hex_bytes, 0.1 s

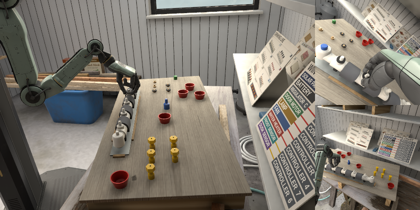R -173 457 1110, 0 100 0, 100 0 0, 20, tips 21 35 149, 31 73 151, 8 74 150, -13 50 71. Base. Camera 1264, -3 44 90, 100 7 0

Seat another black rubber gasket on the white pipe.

8008008008038007E3F5B7EB7E780B80080080080181180B800800800800800800
